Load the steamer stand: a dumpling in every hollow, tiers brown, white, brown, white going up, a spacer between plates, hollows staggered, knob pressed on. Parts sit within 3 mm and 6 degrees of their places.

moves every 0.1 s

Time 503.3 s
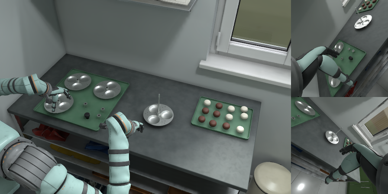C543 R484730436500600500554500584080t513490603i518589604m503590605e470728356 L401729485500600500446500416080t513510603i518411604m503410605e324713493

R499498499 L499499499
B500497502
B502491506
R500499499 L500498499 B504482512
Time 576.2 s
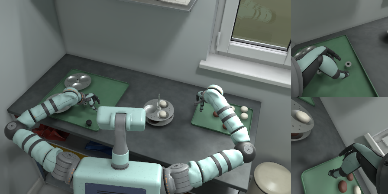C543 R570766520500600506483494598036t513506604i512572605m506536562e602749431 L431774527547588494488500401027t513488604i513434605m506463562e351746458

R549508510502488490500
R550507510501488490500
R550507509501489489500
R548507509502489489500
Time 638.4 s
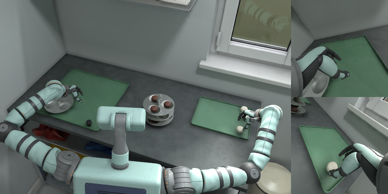C543 R619774494471596496485500599036t513506604i513573605m506537562e606764415 L407764533548588504508500400027t513488605i513433605m505463562e347735446

L448508508500499500500
L448508508
L449508508500499501500
L451508508500498501500
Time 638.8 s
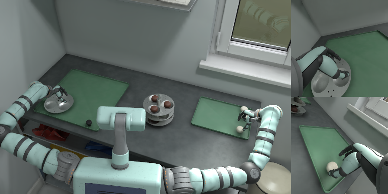C543 R619774494471596496485500599036t513506604i513573605m506537562e606764415 L384769537548588504509500400027t513488605i513433605m505463562e345733440

L456507507
L465505505
L475503503
L488501501
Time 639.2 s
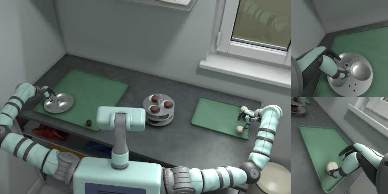C543 R619774494471596496485500599036t513506604i513573605m506537562e606764415 L368771540548588505511500401027t513488605i513433605m505463562e345734440

L497500499
hold
L500498499
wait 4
L501499499
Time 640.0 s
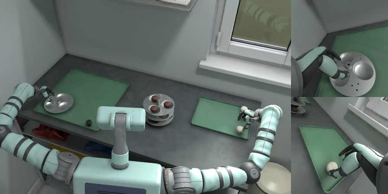C543 R619774494471596496485500599036t513506604i513573605m506537562e606764415 L367772540548588505511500401027t513488605i513433605m505463562e345734440

hold
hold
hold
L506503502500501500500t500495500i500505500
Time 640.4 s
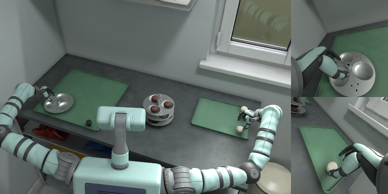C543 R619774494471596496485500599036t513506604i513573605m506537562e606764415 L368772540548588505511500401027t513488605i513434605m505463562e345734440

L511508506500502500500
L511513507t500495500i500505500
L510515506t500495500i500505500
L506513503t500496500i500504500
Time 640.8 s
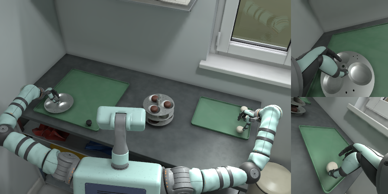C543 R619774494471596496485500599036t513506604i513573605m506537562e606764415 L373778543548588504509500400017t513482605i513440605m506463562e346738444

L502509500t500496500i500504500
L500504499t500495500i500504500
Lt500495500i500504500
Lt499500500i500504500
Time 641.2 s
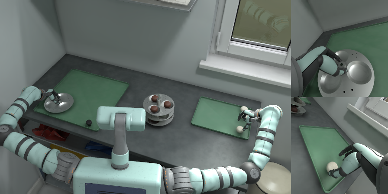C543 R619774494471596496485500599036t513506604i513573605m506537562e606764415 L373780543548588504509500400011t513477605i513445605m506463562e346739445

Lt500501500i500504500
Lt500499500i500501500
Lt500494499i500504499m500500499
Lt500492498i500505498m500500497
Lt500494499i500504499
Li501505499m500500497
Lt501495499m500500497
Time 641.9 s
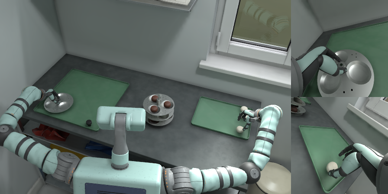C543 R619774494471596496485500599036t513506604i513573605m506537562e606764415 L373780543548588504509500400009t513476605i513447605m506463559e346739445

L500497498t501494499
L500493498m500500498
L502483499
L507473498t501493498i501507498m500500499
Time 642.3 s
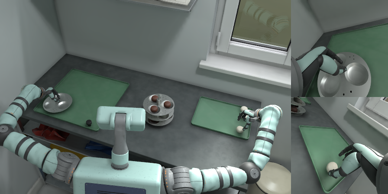C543 R619773494471596496485500599036t513506604i513573605m506537562e606764415 L374776543548588504509500400003t513472604i514450605m506463556e346738444

L521470496500502500500t500494499m500500499
L536473494500505500500t500496499i500503499m500500498
L543478493501506500500t499503501i499496502m499500507e505498510
L529488495t499500501i499499502
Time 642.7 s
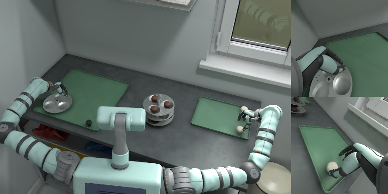C543 R619774494471596496485500599036t513506604i513573605m506537562e606764415 L389766541547588502503501400000t513470604i513451605m505464559e347736446

L509495498500501499500m500500506
L500498499t500497500i501505500
Lt500496500i501505500
Lt500496500i501505499
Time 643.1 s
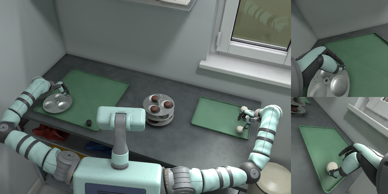C543 R619773494471596496485500599036t513506604i513573605m506537562e606764415 L390765541548588501503500400000t513467604i514455606m505463562e347736447

L495500499500499500500t500505501i499496500
L481503498500497500500t500512500i499488500
L466507497500495500500t500516500i499482500
L456510496500494500500t500517500i499482500
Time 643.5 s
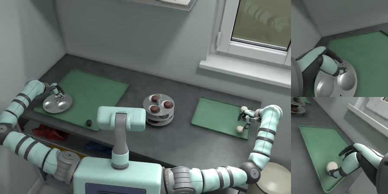C543 R619774494471596496485500599036t513506604i513573605m506537562e606764415 L380768541548588504508500400014t513479605i513442605m505463562e346735444

L456511496500493500500
L465508497500494500500
L476505498500496500500
L488502498
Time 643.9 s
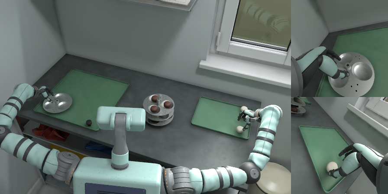C543 R619774494471596496485500599036t513506604i513573605m506537562e606764415 L366772540548587507515500401027t513488605i512433605m505463562e345734439

hold
hold
hold
hold
L505503503t500495500i500504500
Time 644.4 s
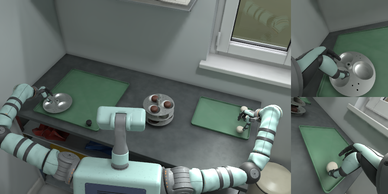C543 R619774494471596496485500599036t513506604i513573605m506537562e606764415 L366772540548588507515500401027t513488605i512433605m505463562e345734439

L511508507t500494500i500505500
L512513507t500494500i500506500
L510515506t500495500i500506500
L505513503t500495500i500506500
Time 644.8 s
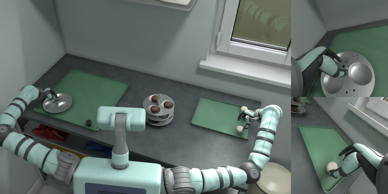C543 R619774494471596496485500599036t513506604i513573605m506537562e606764415 L371778543548588507515500401017t513481605i512441606m505463562e345737443

L502509500t500495500i500506500
L500504499t500495500i500506500
Lt500499500i501506500
Li501506500
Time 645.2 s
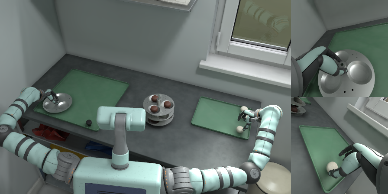C543 R619774494471596496485500599036t513506604i513573605m506537562e606764415 L371780543548588507515500401011t513478605i513446606m506463562e345737443

Lt500496499i501504499
Lt501490497i501507497m500500498
Lt501486496i501510496m500500497
hold
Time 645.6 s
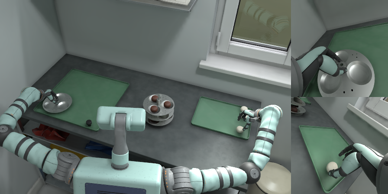C543 R619774494471596496485500599036t513506604i513573605m506537562e606764415 L371780544548588507515500401008t513476604i513448605m506463560e345737443

Lm500500497
Lt501491498i501509498
Lt501494499i501506499m500500497
L500497499t501495499i501505499
L500493499m500500498
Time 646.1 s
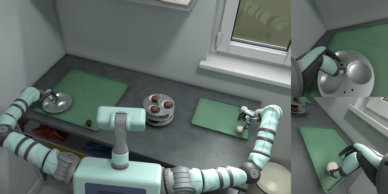C543 R619774494471596496485500599036t513506604i513573605m506537562e606764415 L371780544548588507515500401009t513477604i513447606m506463557e345737443

L502483498
L507473497
L522470496500502501500
L537473494500505501500t499497499i500503499
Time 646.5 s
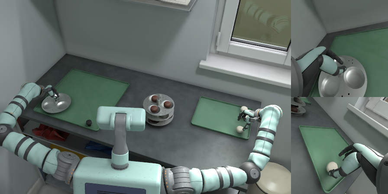C543 R619773494471596496485500599036t513506604i513573605m506537562e606764415 L376771543547588507514500401002t514472603i514452604m506463556e346736443

L544478493500506500500t499502501i499499501m500500507
L529487495500504499500t499499501i500501501
L510495498i500502501
Lt500496500i501504500
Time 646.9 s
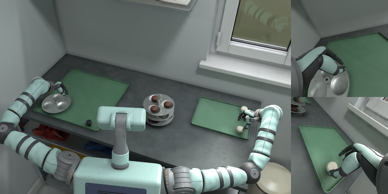C543 R619774494471596496485500599036t513506604i513573605m506537562e606764415 L388765541548588504508500400001t513471604i513453605m506463562e347736445

Lt500496500i501505500
L497499499t500503500i499496500
L489501500500501500500t500510501i499487500
L481503501500503500500t500515500i499483499
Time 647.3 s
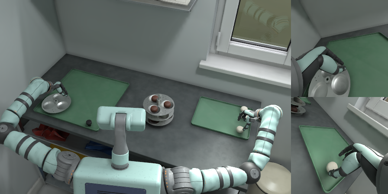C543 R619774494471596496485500599036t513506604i513573605m506537562e606764415 L386766541548588504508500400003t513473604i513451607m506463563e346736445

L476505502500503500500t500512500
L475506502500503500500
L476507502500503500500
L478508502500503500500
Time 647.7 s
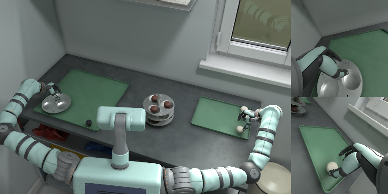C543 R619774494471596496485500599036t513506604i513573605m506537562e606764415 L376769543548588501503500400021t513484604i513438605m506463563e346737445

L483510501
L488512500501502500500
L492513500
L496513499
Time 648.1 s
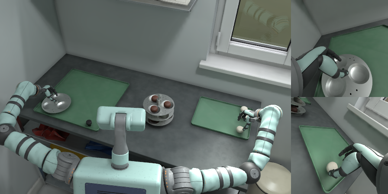C543 R619774494471596496485500599036t513506604i513573605m506537562e606764415 L370774543548588500500500400021t513484604i513437605m506463563e346739446

L499512499
L499511499
L500508499
L500505499
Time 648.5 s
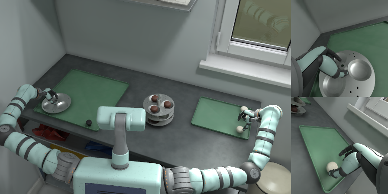C543 R619774494471596496485500599036t513506604i513573605m506537562e606764415 L370780543548588500500500400021t513484604i513437605m506463563e346740446

hold
hold
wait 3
L499499499t500495500i500504500
L498499499t500494500i500505500
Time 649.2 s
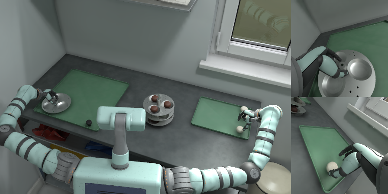C543 R619774494471596496485500599036t513506604i513573605m506537562e606764415 L369780543548588500500500400020t513484604i513438605m506463563e346740446

Li500505500
L499499498t500495500i500505500
Lt500501500i500505500
Lt500501500i500505500
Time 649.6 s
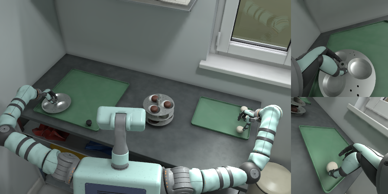C543 R619774494471596496485500599036t513506604i513573605m506537562e606764415 L369780543548588500500500400012t513479605i513445605m506463563e346740446

Li500505500
Lt499500500i500502500
Lt500495499i501504499m500500499
Lt500494499m500500497
Lt500493499i501505499
Lt500494499m500500497
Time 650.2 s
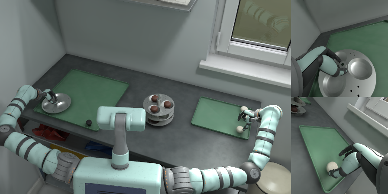C543 R619774494471596496485500599036t513506604i513573605m506537562e606764415 L369781543548588500500500400010t513478604i513448606m506463560e346740446

Lt500495499m500500497
Li500505498
Lm500500498
hold
hold
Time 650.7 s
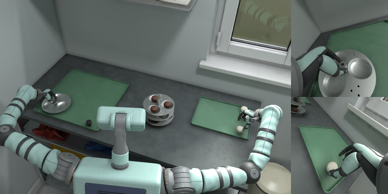C543 R619774494471596496485500599036t513506604i513573605m506537562e606764415 L369781543548588500500500400010t513478604i513448605m506463557e346740446

hold
hold
L500498499
L500497499
L500495499500500500500
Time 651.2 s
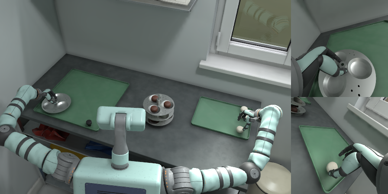C543 R619774494471596496485500599036t513506604i513573605m506537562e606764415 L369780543548588500500500400010t513478604i513448605m506463557e346740446

L500493499
L499491499
L499491499
L500490499i501505499
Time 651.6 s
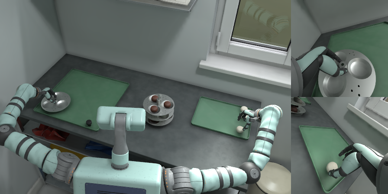C543 R619773494471596496485500599036t513506604i513573605m506537562e606764415 L369778543548588500500500400010t513478604i513448605m506463557e346740446

L500490499t501493499i501506499m500500499
Lt500492498i501508498m500500498
Lt500491498i501509497m500500498
Lt501490498i502510497m500500498
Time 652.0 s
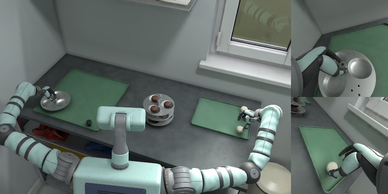C543 R619774494471596496485500599036t513506604i513573605m506537562e606764415 L369776543548588500500500400009t513478604i513448605m506463555e346739446

Lt501489497i502511496m500500498
hold
Lm500499499
Li501510497
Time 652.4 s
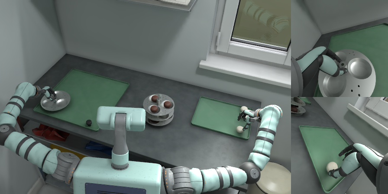C543 R619774494471596496485500599036t513506604i513573605m506537562e606764415 L369776543548588500500500400009t513478604i513449605m506463553e346739446

hold
L503497498
L515493497500502500500
L529488497500505500500
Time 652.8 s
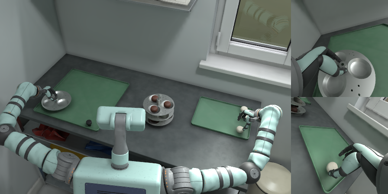C543 R619773494471596496485500599036t513506604i513573605m506537562e606764415 L372775543548588499499500400009t513477604i513448605m506462553e346739446

L540485496500507500500
L547482495500507500500
L550481495500507500500
L550481495500508499500e510501519
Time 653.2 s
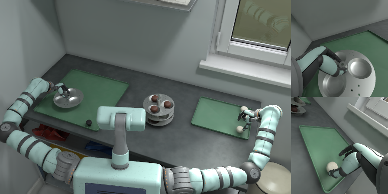C543 R619774494471596496485500599036t513506604i513573605m506537562e606764415 L392768542547588494488500401009t513477604i513448605m506462553e348740450

L550482495500508499500
L550481495500507500500
L551481495500508500500
L550481495500508499500
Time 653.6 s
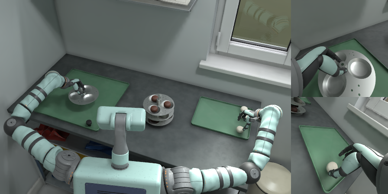C543 R619774494471596496485500599036t513506604i513573605m506537562e606764415 L414761540546588488476500403009t513477604i513448605m506462553e353740459

L550481494500508499500
L550482494501507500500
L550482495501507500500
L550481495500508499500
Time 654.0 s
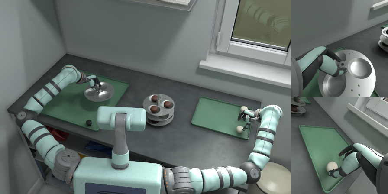C543 R619774494471596496485500599036t513506604i513573605m506537562e606764415 L437753539544588484465500406009t513477604i513448605m506462553e363739471

L550481495500508499500
L550481495500507499500e535492524
L550481494500507499500e538489522
L550481494500508500500
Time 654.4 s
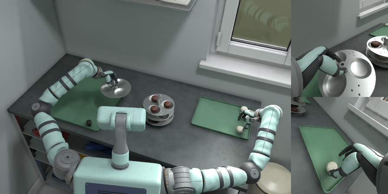C543 R619774494471596496485500599036t513506604i513573605m506537562e606764415 L460746537543588478455499411009t513477604i513448605m506462553e377736482

L549482494501508500500
L548482495501507499500
L546482495500506499500
L541484495500506499500
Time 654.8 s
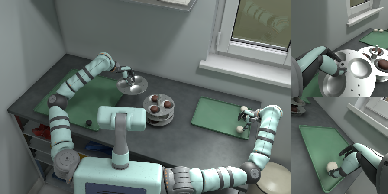C543 R619774494471596496485500599036t513506604i513573605m506537562e606764415 L482738535539588473445499417009t513477604i513448605m506462553e396731488

L532488496501505499500
L521491497501503500500
L509494498
Lt502490498
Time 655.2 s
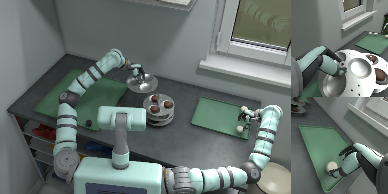C543 R619774494471596496485500599036t513506604i513573605m506537562e606764415 L492735535538588471440499420009t513477604i513448605m506462553e407729490

L498498499500500499500
hold
hold
L499498498
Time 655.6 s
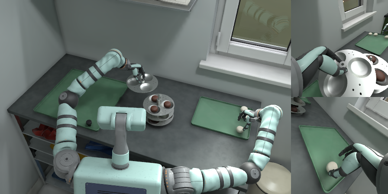C543 R619774494471596496485500599036t513506604i513573605m506537562e606764415 L492735535538588471440499420009t514477605i513448605m506462553e407729490

hold
hold
hold
hold
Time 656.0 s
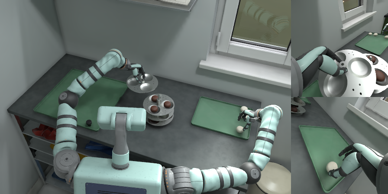C543 R619774494471596496485500599036t513506604i513573605m506537562e606764415 L492735535538588471440500420009t514477605i513448605m506462553e407729490

L498498499
L497498499
hold
hold
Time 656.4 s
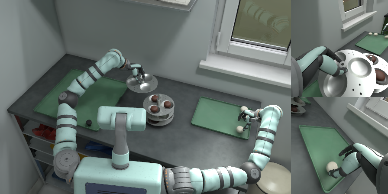C543 R619774494471596496485500599036t513506604i513573605m506537562e606764415 L492735535538588471440500420009t514477605i513448605m506462553e406729490

hold
L508498491500501500500
L518498483500503499500
L528498476501504499500
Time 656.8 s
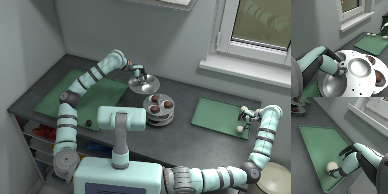C543 R619774494471596496485500599036t513506604i513573605m506537562e606764415 L496735531538587470439500421009t514477605i513448605m506462553e408729490

L533498473501504499500
L532498474501504499500
L526499477501503499500
L517501483500502499500
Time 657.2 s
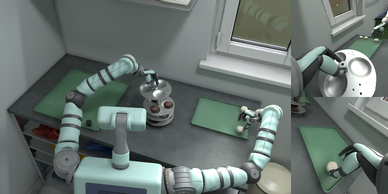C543 R619774494471596496485500599036t513506604i513573605m506537562e606764415 L510735521537588469434502425009t514477605i513448605m506462553e416728490

L510504490t500490497
L504508495500501499500
L500510497
L498509499
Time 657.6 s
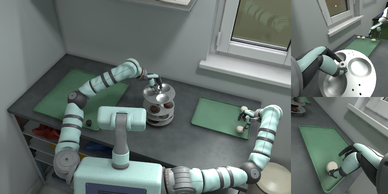C543 R619774494471596496485500599036t513506604i513573605m506537562e606764415 L514739518537587469433502426009t513477604i513448605m506462553e417730491

L498507499
L499507499e500503501
L499508499
L498507499
